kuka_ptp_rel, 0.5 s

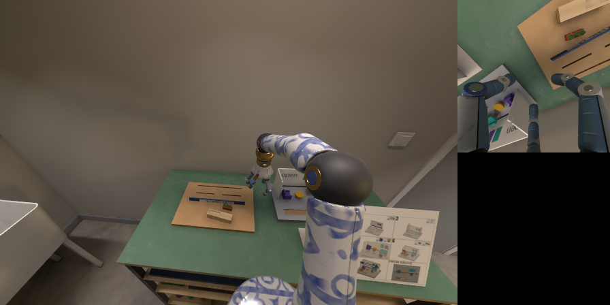R joints 6 25 18 93 -10 61 -15, 539 60 1065, 3 -2 -100, 87 50 2, 67, tips 0 -42 146, 36 20 146, -36 21 146. Torso joints 580. Base. Camera 28 160 1621, 81 8 -58, 10 -100 0

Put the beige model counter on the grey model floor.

PTP_REL {A1 -17.42, A2 3.45, A3 -3.66, A4 3.00, A5 0.55, A6 -5.41, A7 39.85}
GRIP(67.7)
